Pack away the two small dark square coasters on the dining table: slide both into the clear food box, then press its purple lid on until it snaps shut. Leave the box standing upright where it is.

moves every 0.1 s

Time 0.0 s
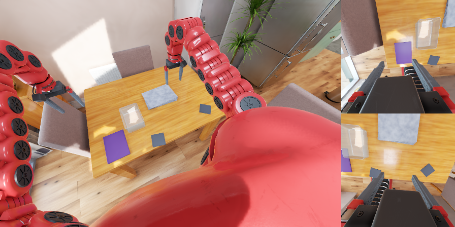C556 R506620393500600500589500546080e532555351 L382615335500600500589500546080e397553289

R500499499500500500470 L501499499
R499504502502500501500e498506502
R497514506504500502500e499519502
R494528513507501503500e500531500 Le501498503
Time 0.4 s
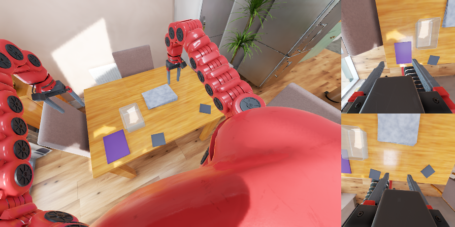C556 R506621394499600501589500546052e532556351 L382614336500600500589500546080e397552289

R491542521510501504500e499542499
R490552524512502506500
R488556524513502506500e500545493 L500499498e500498502
R490548519512501505500e500542492 Le500499503
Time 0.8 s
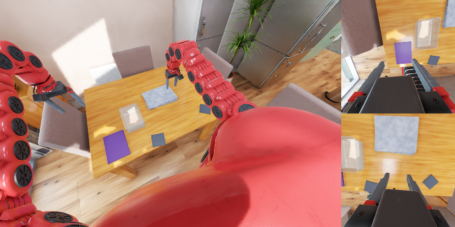C556 R502640403494599514590500544050e532571350 L382615336500600500589500546080e397553289

R491534512510501504500e497540491 Le500500503
R491520508508500503500e490541490
R493515504506500503500e482547488
R498517501505501502500e479546486
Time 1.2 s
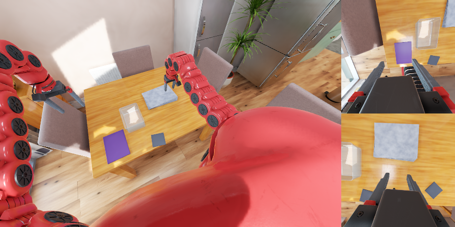C556 R499647406490597522590499544050e529585347 L382615336500600500589500546080e397553289

R500519500504502502500e482538487
R498521499504502502500e477536486
R494524497505501502500e470538481
R492528494506501503500e465541476
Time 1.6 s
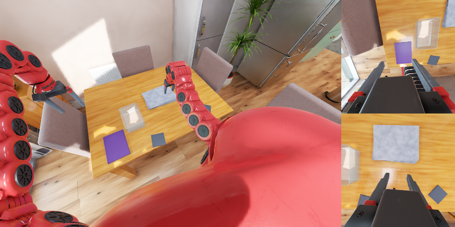C556 R497655406487595528590500543050e522598341 L382615336500600500589500546080e397553289

R491532489507501503500e462541470
R489536483507501503500e457544464
R488537475507501502500e453545457
R488538466507501502500e455546452 Le500499502
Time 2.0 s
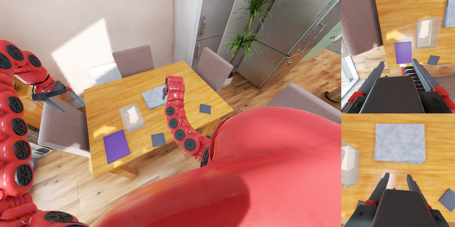C556 R494667400483592535591501542050e508612329 L382615336500600500589500546080e397553289

R488536458507502501500e461545447 Le500500502
R487532451507501501500e467540441
R486529447506501501500e473536438
R486528445505501501500e480533436
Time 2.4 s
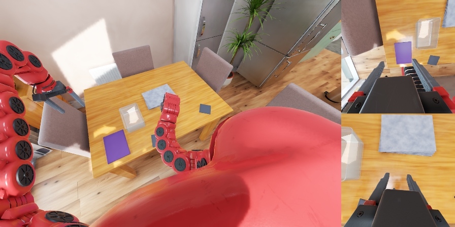C556 R490678386481589541591501541050e496626309 L382615336500600500589500546080e397553290

R486528444505501501500
R485527444505501501500
R485527444505501501500e496524432
R484528443505500501500e501522431
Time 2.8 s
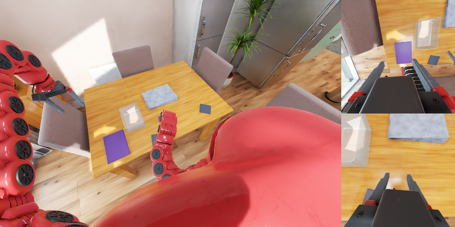C556 R485689364480586547592500540050e493635286 L382615336500600500589500546080e397553290

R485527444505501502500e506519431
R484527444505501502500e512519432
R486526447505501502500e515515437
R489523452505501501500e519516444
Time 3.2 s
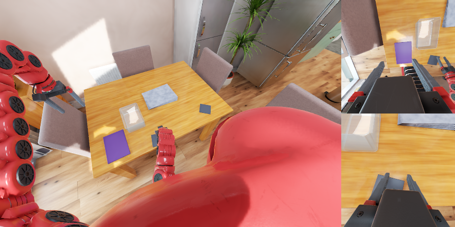C556 R481698348478583551592500539050e496642263 L382615336500600500589500546080e398553290

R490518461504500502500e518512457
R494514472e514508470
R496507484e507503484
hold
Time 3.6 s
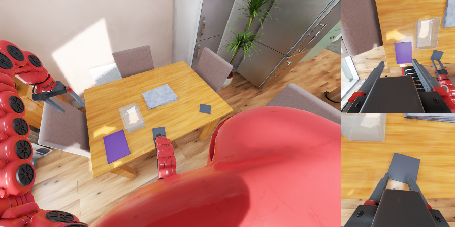C556 R478703337477581554592500539050e501645251 L382615336500600500589500546080e397553290

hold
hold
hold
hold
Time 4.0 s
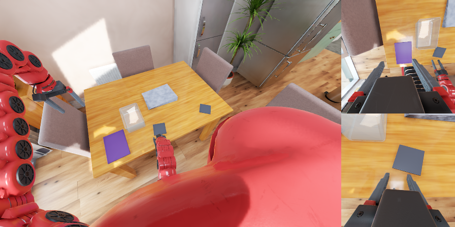C556 R478703336477581554592500539050e502645250 L382615336500600500589500546080e397553290

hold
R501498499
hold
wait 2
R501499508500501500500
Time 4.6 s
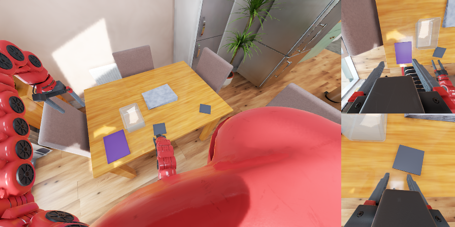C556 R478703336477581554592500539050e502644250 L382615336500600500589500546080e397553290

R501499520501502500500
R501499536501503500500
R501499547500503500500
R502499550500503500500
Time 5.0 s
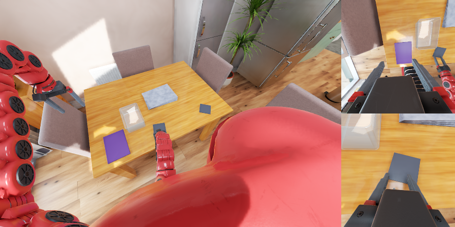C556 R478703349479581555593499536050e499647259 L382615336500600500589500546080e398553290

R502498546500503501500
R503499534
R502498523500501501500
R502498512
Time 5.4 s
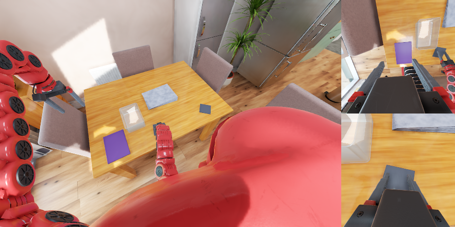C556 R478703360480581556594500534050e498649271 L382615336500600500589500546080e398553290

hold
R500499501500500500500
hold
hold
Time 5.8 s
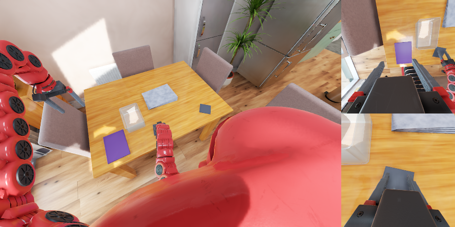C556 R478703361480581556594500534050e498649273 L382615336500600500589500546080e398553290

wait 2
R500503499
R501507498
R504511496500499500500
R510512493500498500500
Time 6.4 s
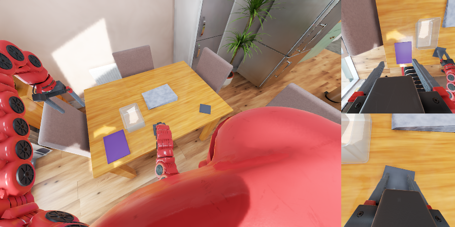C556 R478706360480581555594500534050e498650273 L382615336500600500589500546080e398553290

R520510488500495500500
R531506483500492500500
R538506479499489500500
R541506479499489499500
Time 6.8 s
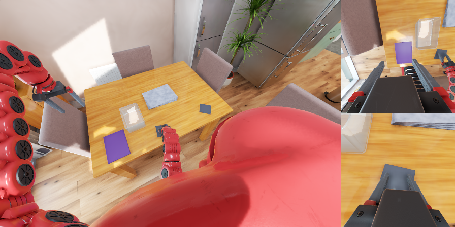C556 R487707357475580555591500541050e506653269 L382615336500600500589500546080e398553291

R541506477498488499500
R541506478498489498500e532509491
R541506477498488498500e530508492
R540506477498489498500
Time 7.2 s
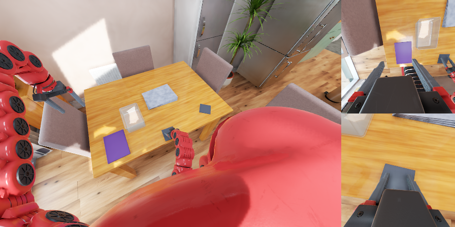C556 R500707349468580551585500553050e518657265 L382615336500600500589500546080e398553291

R534506480498490499500
R527506483498492499500
R517506489
R510506494
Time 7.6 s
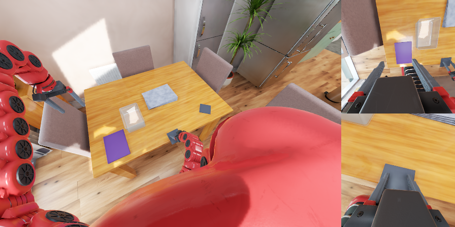C556 R509707344462579548579500561050e525658263 L382615336500600500589500546080e398553291

hold
R504506499498500498500
hold
hold
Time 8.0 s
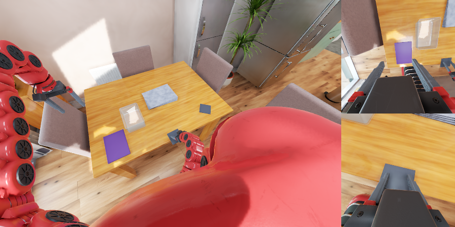C556 R510707344463580548579500562050e525658263 L382615336500600500589500546080e398553291

R504500498 L500508504502500501490
R506494499 L497519510504500502500
R513488507499504499500 L492535516508500504500
R522484519500507499500 L488547520510499506500e500542496
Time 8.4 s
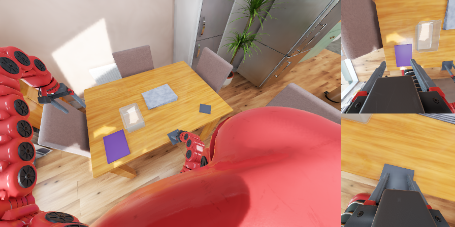C556 R511705344464580547579500561050e525657263 L380621339498600504589500546070e397557290

R533488531500511500500e501498516 L487554523513499507500e502548493
R542493540500514500500e505499539 L488556524513499507500
R548498545499516500500 L490556521514500507500
R548498545499516500500 L494553516513500507500
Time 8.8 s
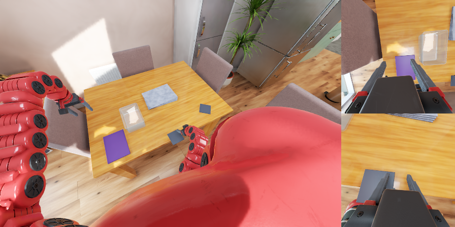C556 R523703356471581552587500548050e527657275 L376640347491598517588500547070e398572288

R538499534500513500500e507499528 L498541508510500505500e505532487
R526499522500509500500e506499521 L500526503507500504500e506529490
R517498514500506500500e504499513 L501513503505501503500e508529494
R513499510500505500500 L504506508505503503500e515536501
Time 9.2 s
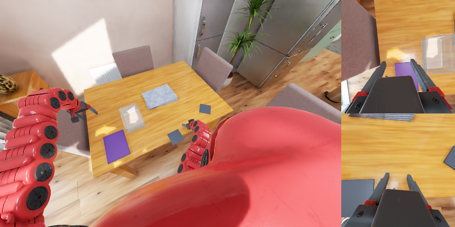C556 R534703366478581555593500537050e529657284 L375652349486596525588500547070e400583285

R511500510500504500500 L503506507505502502500e521543505
R511500510500504500500 L501513498503499501500e527547507
R512499511500504500500 L499517492e524538504
R512498510500504499500 L500518492501498501500e518528503
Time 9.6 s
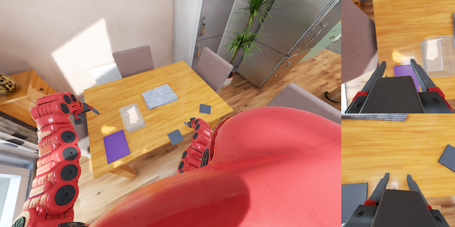C556 R537703369480581555594501533050e530657287 L375654351485594530589500546070e408596286

R515498513500505499500 L503517495502499502500e520524503
R521499519500507500500 L505520496504499503500e531530504
R527500525501510500500 L508525494505499503500e540536506
R533500530500512500500 L511532490505499503500e546540506
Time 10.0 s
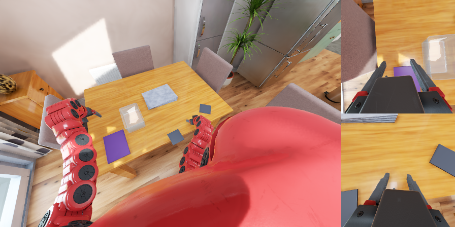C556 R544703376485581557597500525050e533656293 L376662349483593533588499547070e417606287

R538499535501513500500 L514536485505499503500e552543503
R542498539500514500500e512495522 L518540479506500504500e554547499
R545499541500516500500e522491540 L523543472506500505500e556552491
R549497544500517499500 L527543467506499505500e554553482
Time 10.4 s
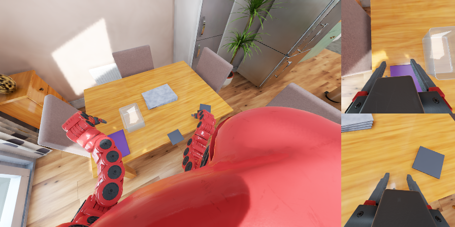C556 R557703389494581559600500509050e539654305 L382674343480589540588498547070e435621286

R549498545500517500500 L529541464505499505500e553547474
R548499543500517500500 L530540463505499505500
R544497540501516500500 L531540462505500505500
R538497533501514499500 L531540463506500504500
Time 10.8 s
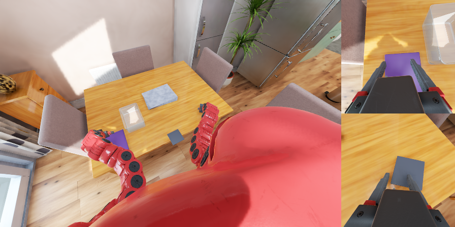C556 R572704405505581558599501489050e548649320 L392689330475585546588499548070e453635277

R528497523501510499500 L529537466505500503500
R519496515501506499500 L524531471505499503500
R509498506 L518522479
L510513486502499502500
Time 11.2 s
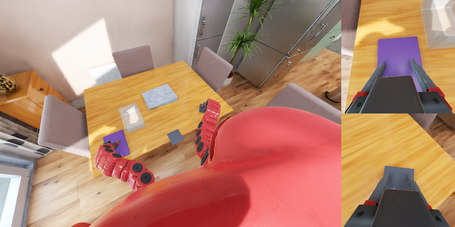C556 R580703412511581558598500481050e554645326 L401700320473582551588500548070e465643266

R500498500500501500500 L506507492
hold
hold
hold
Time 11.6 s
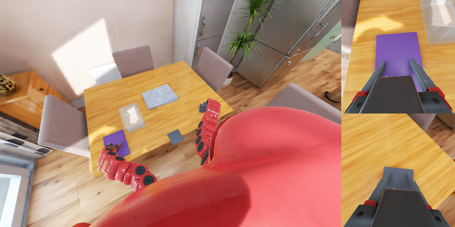C556 R580703412512581557598500480050e554645326 L403702319472581551588500548070e467644264

hold
hold
L499498498
R499498499
hold
L499499499
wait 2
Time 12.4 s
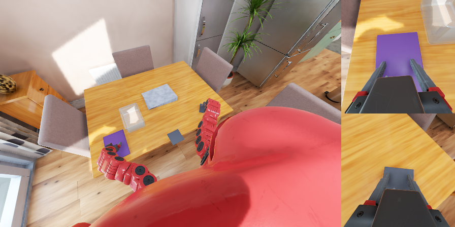C556 R580703412512581557598500480050e554645326 L402702318472581551588500548070e467644264

R499499499
R499502499 L500503499
R498506499 L500507500
R496511497501498500500 L500512498
R493513493501496500500 L501514494
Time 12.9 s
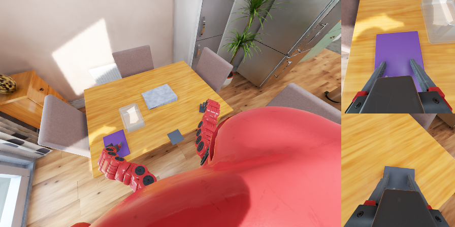C556 R579705412511581557598500480050e554646326 L402704319472581551588500548070e467645264

R486510482500491500500 L508511483
R479506471500487500500 L515506472e517503482
R474506464499483500500 L520506463e523501477
R472506462498482500500 L521507460e523500476
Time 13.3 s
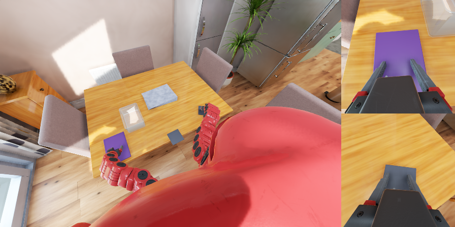C556 R574707405504580560600500493050e550651318 L405706312471580552587500549070e471646259

R472506462498481500500 L519507465e520500478
R471506461498481500500 L515507471
R471506461498481500500 L510507482
R471506460497481500500
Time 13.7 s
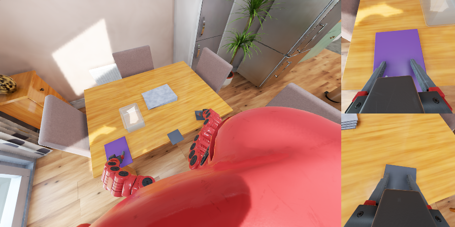C556 R565707393492579560599499514050e547655308 L410706303471580553588500548070e477646253

R471506460497480500500
R471506460497480500500
R471506460497480500500
R471506459497480500500
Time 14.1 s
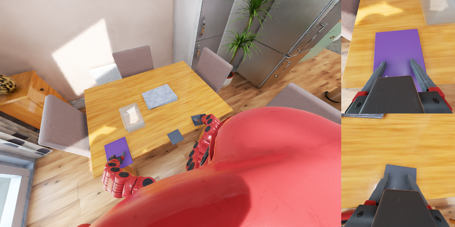C556 R556707380480580557594499535050e545658298 L410706302471580553587500548070e477646252

R471507459497480500500
R472506460498481500500e495504479
R476507465498484500500
R480507472498487500500
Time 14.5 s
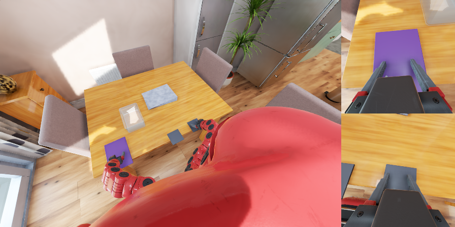C556 R548707367468579552585499553050e544659290 L410706302471580553587500548070e477646252

R487507482497491499500
hold
hold
hold
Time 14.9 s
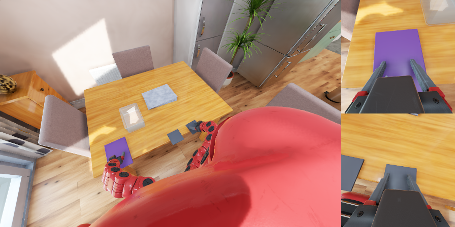C556 R546707364465580549581499559049e544659289 L410706302471580553587500548070e477646252

R498501493 L504502495
R499497491 L505499493
R500496492 L504499493e501505490
Le498513483
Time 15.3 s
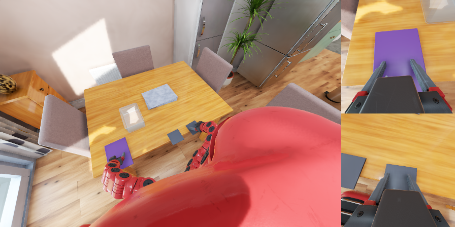C556 R546706361465581548581500559050e544659287 L412706300471581552587500548070e478646250

Le493519479
Le490520477
Le488519477
Le487517476
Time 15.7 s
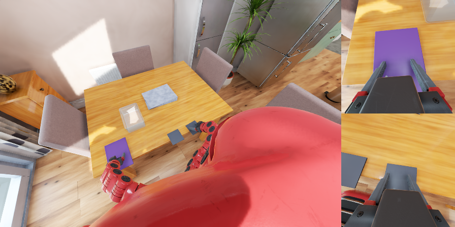C556 R546706361465581547580500559050e544658288 L412706300472581551588500548070e476652243

L500499499e485515476
Le483514477
Le482512477
Le480511478
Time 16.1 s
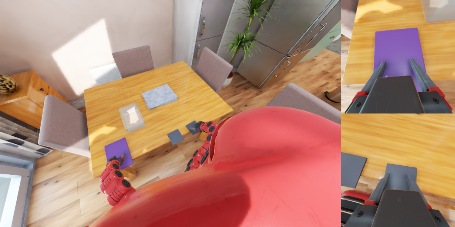C556 R546706361465581547580500559050e544658288 L412706300471581551588500548070e470657235

Le479509478
Le477507479
Le476504479
L500500498e475502480
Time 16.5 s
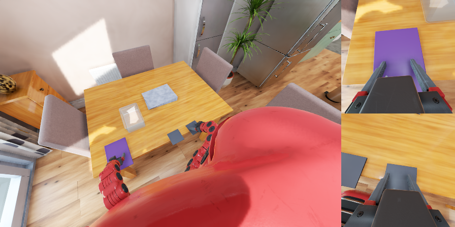C556 R546706361465581547580500559050e544658288 L412705300472581551588500548070e462660228

Le474501481
Re504501497 Le479500485
Re511503494
Re518503490
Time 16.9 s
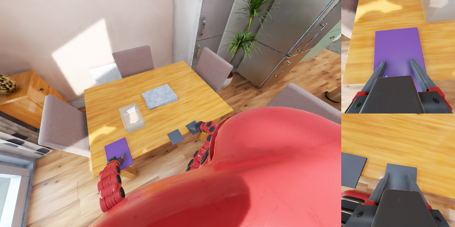C556 R546706361465581547580500559050e546659287 L412706300472581551588500548070e455660223

Re522503489
Re524501488
Re524500489
Re525498490
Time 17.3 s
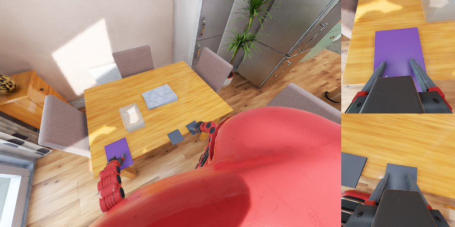C556 R546706361465581547580500559050e553659283 L412706300472581551588500548070e455660223

Re525496491
Re526494491
Re526492492
Re525490494
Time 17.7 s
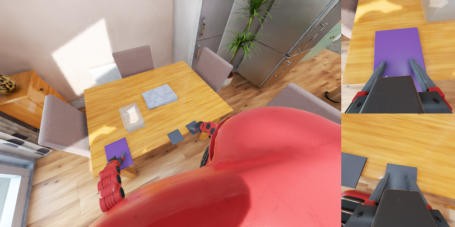C556 R546706361465581547580500559050e562658280 L412706300472581551588500548070e455660223

Re525488495
Re524486496
R500497499501500500480e522486496 L500498498500500501460
R500491499504498498500e516487493 L502491495500502503500
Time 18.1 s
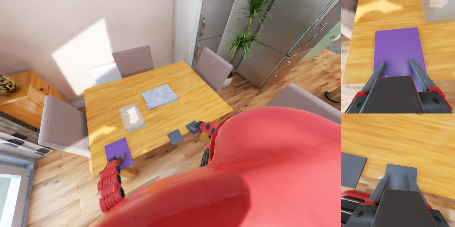C556 R546706361465581547580500560050e570653279 L412706300472581551588500548070e455660223

R500485500508496496500 L504485490500503507500
R500485501513494493500 L505485485500506513500
R499490502517492491500 L506490482500508517500
R498493504519491490500 L508495479500509520500
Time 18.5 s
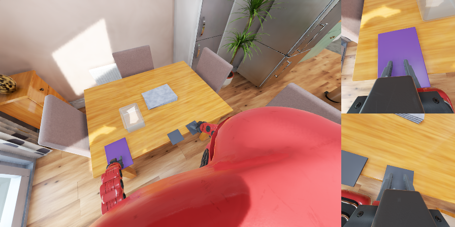C556 R546702362468577555576487563030e573651275 L413702296465577553590511543030e457658215

R498494504519491490500 L509496479500510521500
R499494505520491490500 L509497479500510522500
R498494504520491490500 L509497479500510522500
R499494504520491489500 L509496479501510521500
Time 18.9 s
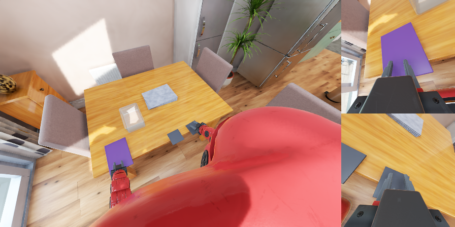C556 R545700364469567567566464566030e573651268 L417701289453568557588534533030e460657202

R497492505520491490500 L509496479501510521500
R498493504520491490500 L509495479501510521500
R498495503519492490500 L509496480500510521500e519497470
R499495502518493490500e520486500 L508497483500509520500e526496477
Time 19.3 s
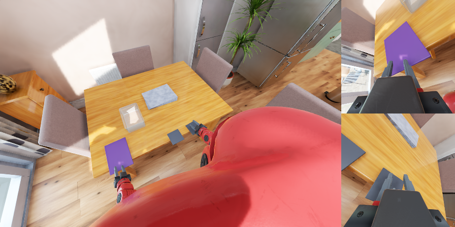C556 R544698365468554578553442562030e576650265 L419699282445555563580555523030e464656190

R500496501516494491500 L507498486499508518500e531496484
R503496501516494491500e528474518 L506500489499508518500e536498490
R506495500518493490500e522486513 L504499491500508519500e535501494
R506495496520491489500e516500504 L504504493499509520500e523506494
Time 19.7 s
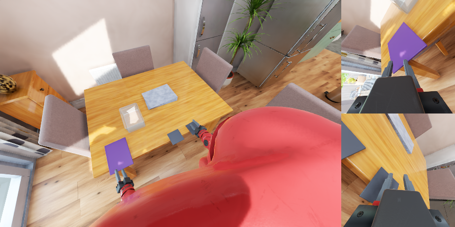C556 R544697366466542584541426553030e585642270 L421699278440542568568572516030e476655187

R508497490520491489500e514510494 L504508495499510520500e498511490
R510499484520491490500 L503509498499511520500e474513487
R514501480520492490500 L501507499500511520500
R516502477520492490500 L500506500500510521500
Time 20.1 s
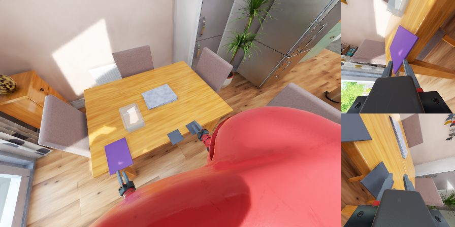C556 R547696363461529588528413541030e590644268 L422702277440530574553584509030e470660183

R519503475520492489500 L500505501500509521500
R519503474520491490500 L501506501499508521500
R519504474520491489500 L501506501499508521500
R517509475519492490500 L501506501500508522500
